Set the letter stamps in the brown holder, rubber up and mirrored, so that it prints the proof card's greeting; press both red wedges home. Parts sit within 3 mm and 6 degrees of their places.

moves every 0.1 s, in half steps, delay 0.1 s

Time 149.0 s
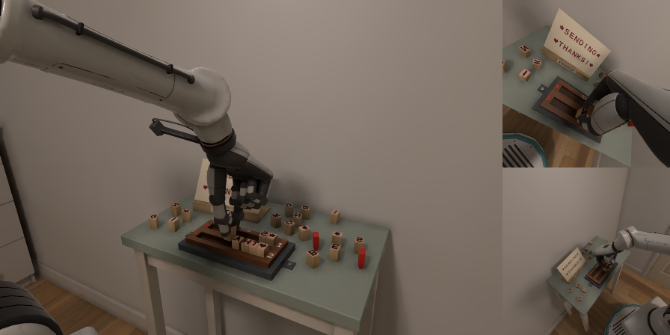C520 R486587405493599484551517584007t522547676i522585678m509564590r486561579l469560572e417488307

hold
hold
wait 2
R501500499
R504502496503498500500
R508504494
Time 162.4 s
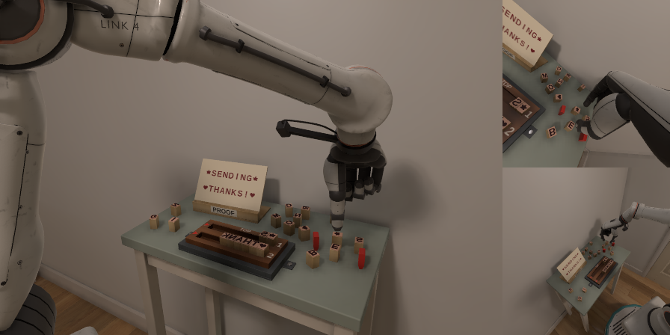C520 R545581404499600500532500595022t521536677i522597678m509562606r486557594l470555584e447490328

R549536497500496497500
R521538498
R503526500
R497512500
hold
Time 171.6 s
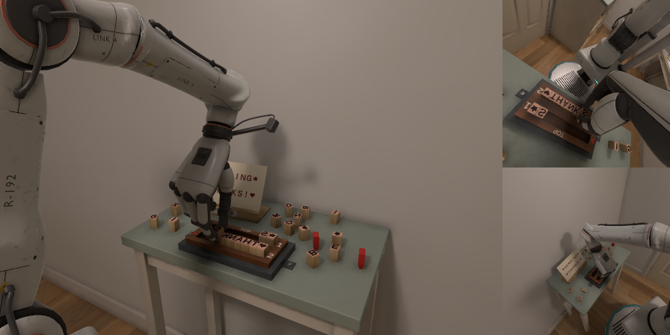C520 R478590406507599514450516415007t522547676i522585678m510564589r486561580l469560572e438490341

R504506504486500509500
R507508507481500512500
R507508507479500510500
R506508503
hold
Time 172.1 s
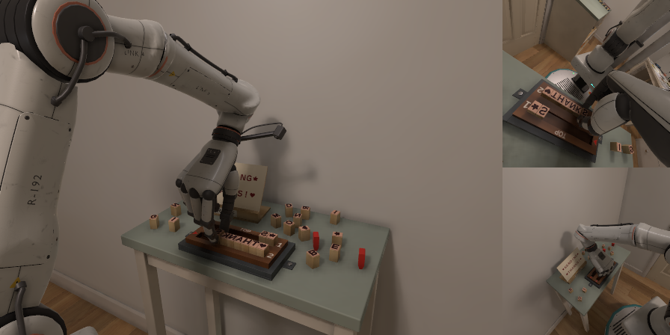C520 R478591407499600501449500414007t522547676i522585678m510564589r486561580l469560572e445495352

hold
hold
R500500497t501509498i502491498
Rt500504499i500496499
Rt500499500i500501500
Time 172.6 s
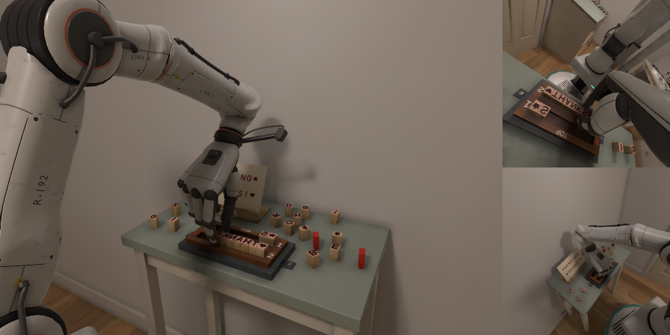C520 R479592407498600500449499414007t522547676i522585678m510564589r486561580l469560572e445496353

R500498497t500499500
Rt500499500i500502500
R500496497t500498500i499502500
R501486499t500496500i499505500m500500501r500500501l500500501
R501472499t500498500i499503500m500500503r500499502l500499502
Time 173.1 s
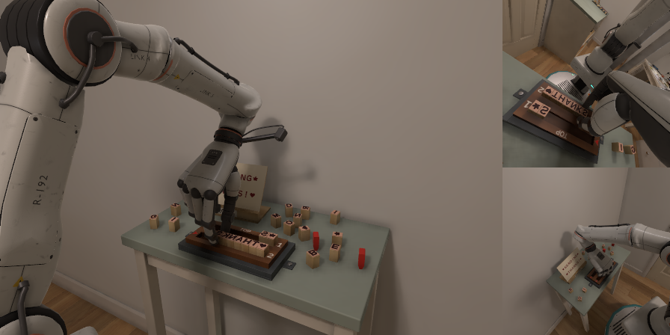C520 R479592407498600500449499414010t521544676i522587678m510564589r486561580l469560572e445496352

R503456497t500493500i500507500m499498510r500500505l501497507
R510448495499498499500i500506500m499499506r500497508l501498504
R532462492497498494500m500497507r500498505l501498507
R559482490494496489500m500498506r500500503l501499506
R586496485490494485500r500500503l501499505
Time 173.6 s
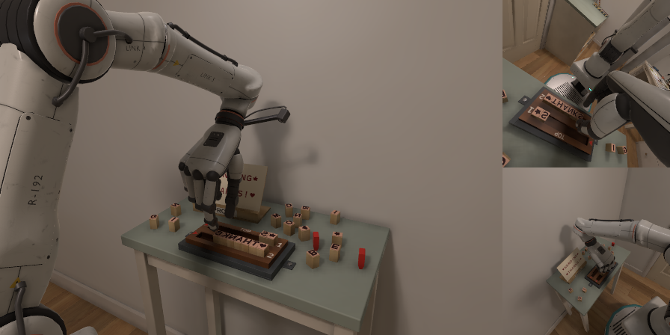C520 R484581406501600499451500413021t521536676i522596678m509561599r486558588l469556580e446495351

R604500483488492481500m500500503
R611500481488492478500m500501502r500500503
R611500481489492476500m500501502r500500503l500500501
R611500481489490476500m500501502r500499502
R613500480491490475500m500501502r500499502
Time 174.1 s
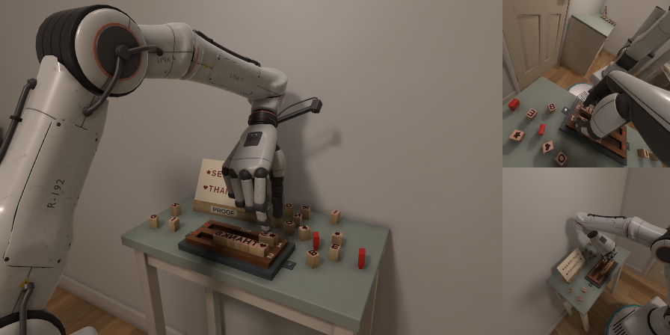C520 R510581402517598491456499410022t521536676i522597678m509561603r486559592l470556584e452500357

R606506482491490475500r500499501l501500500
R594514485491492478500
R566530488495494485500
R538540492498496490500
R515532495
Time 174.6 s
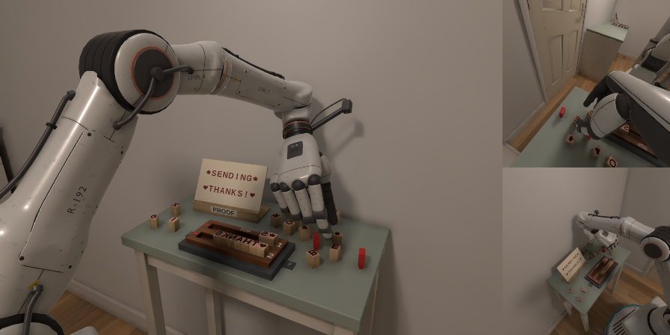C520 R538586398535592485463499407022t521536676i522597678m509561605r486557594l470556585e461507362

R503522497501498496500
hold
hold
R501498499500500500500
hold
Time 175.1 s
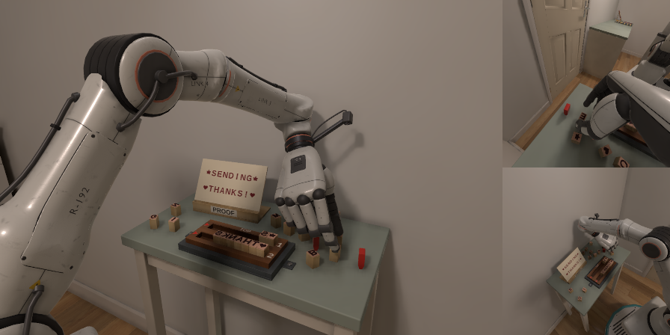C520 R540590398538591485464500407022t521536676i522597678m509561605r486557594l470556585e461507362

hold
hold
R499502499t500501500i500498500
R497506500500502500500t500503500i500495499m500500497r500500497l500500497
R497508503500504500500t500499500i500499500m499500500r499500500l500499500
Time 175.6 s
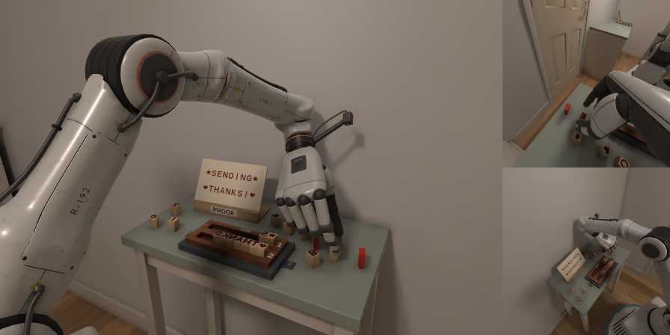C520 R540591398538591485463500407021t521536676i522596678m509561605r486557594l470556585e461507362

R499508501t500503499i500496499m499500499r500500499l500500499
R499508499t500500501i499500500m500501502r500500502l500500501
R500508497t500501500i500499500r500500501
R500510497t500502500i500498500m500500498r500500498l501501498
R499510499t500504500m500500501r500500501l501500501
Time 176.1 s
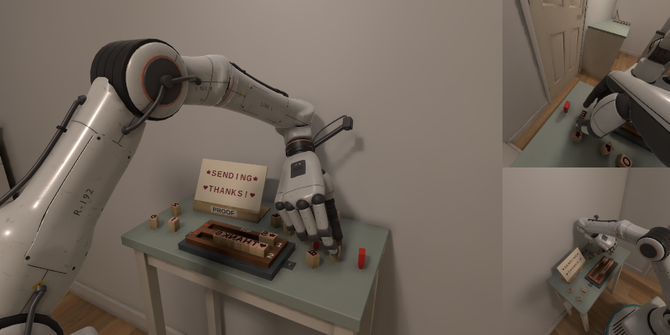C520 R540594398538591484462500408019t521538677i522594678m509562605r486557593l469555584e462508363

R499508499t500509500i500492500r500500501
R499508499t500511500i501490500
R500508497t500502500i500499500m499500500l500500499
Rt500502499i500499499m500500496r500501497l500501497
Rt500505499i500496499m500499495r500500496l500500496
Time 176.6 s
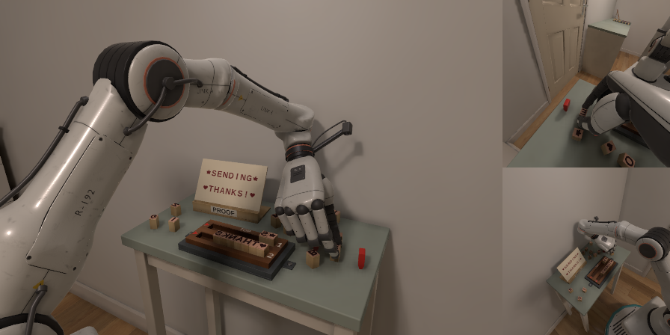C520 R540596398538591484462500408008t521545677i522587678m509562605r486557594l470555584e463509364

Rm500500495r500500496l501500496
Rm500500496r500500496l500501497
R499496499t501507498i501494498m500501496l500501498
R499486499t501511497i502490497m500500496r500501496l500501497
R497470497500498500500t501512497i502489497m500500496r500501496l501501497
